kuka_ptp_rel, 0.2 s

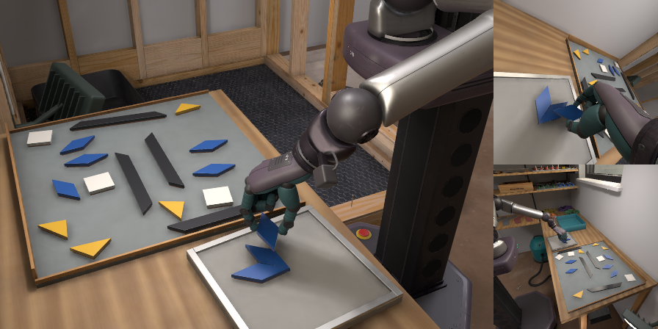R joints -90 78 -68 101 52 37 49, 483 252 64, 1 0 -100, 81 -59 0, 18, tips 15 24 124, 15 70 125, 7 44 67, -10 41 60, -22 40 55. Torso joints 692. Base. Camera 794 858 650, -34 -75 -57, -91 41 0

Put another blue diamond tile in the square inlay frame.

PTP_REL {A1 -1.67, A2 1.14, A3 -0.28, A4 -0.32, A5 -0.50, A6 1.65, A7 3.36}
GRIP(3.0)
